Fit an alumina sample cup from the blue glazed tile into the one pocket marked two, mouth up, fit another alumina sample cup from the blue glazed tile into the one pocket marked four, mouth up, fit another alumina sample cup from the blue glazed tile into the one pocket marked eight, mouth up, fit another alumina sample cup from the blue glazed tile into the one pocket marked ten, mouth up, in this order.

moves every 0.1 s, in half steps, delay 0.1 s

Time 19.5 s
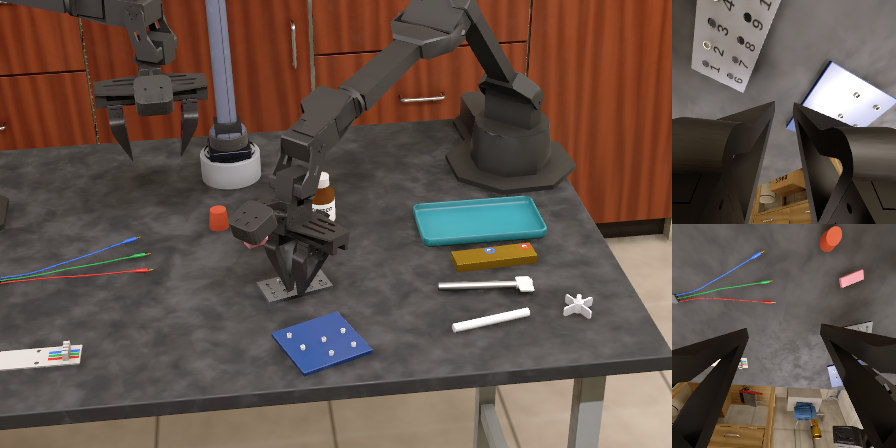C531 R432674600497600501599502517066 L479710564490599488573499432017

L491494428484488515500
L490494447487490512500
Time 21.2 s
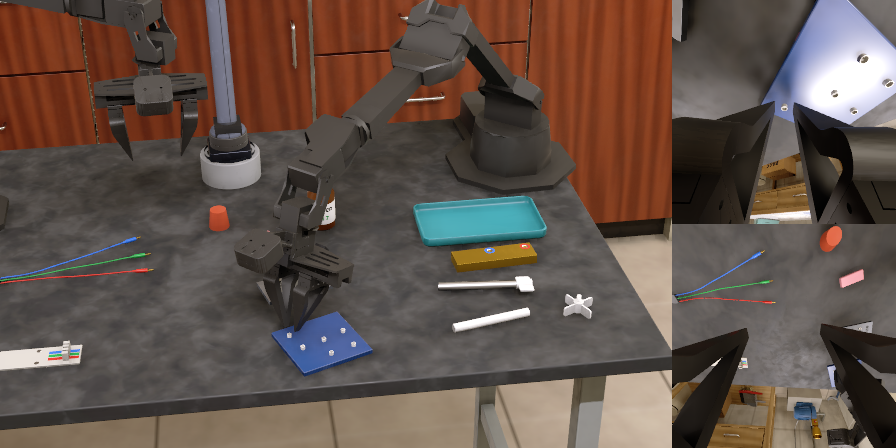C531 R432674600497600501599502517066 L478715553485597480577499437017

L489484485
L490480488494500504493
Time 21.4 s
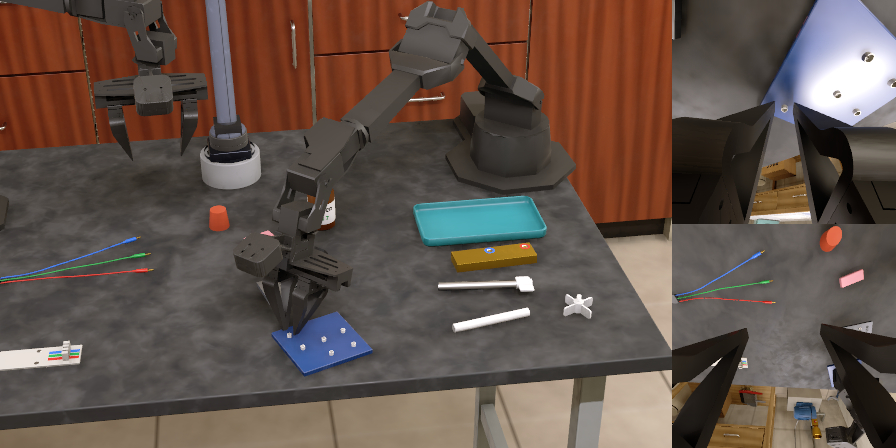C531 R432674600497600501599502517066 L478716553485597480577499437017

hold
L490476488494500504495
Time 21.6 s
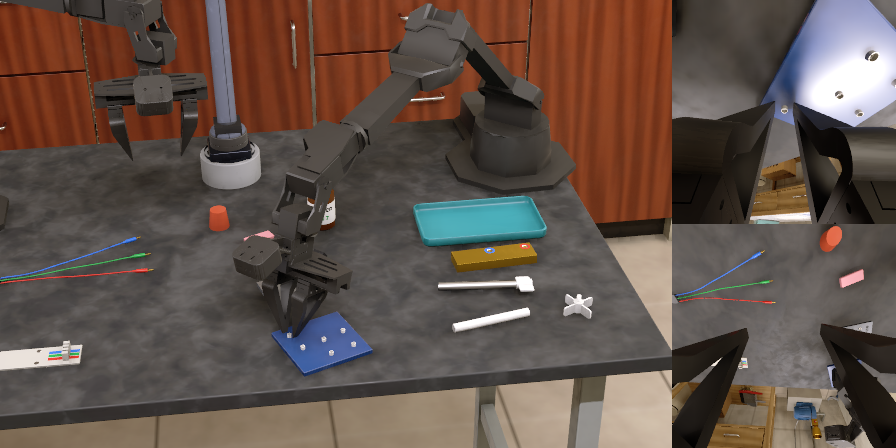C531 R432674600497600501599502517066 L478717552485597480577499437012

hold
L491476490494500504497
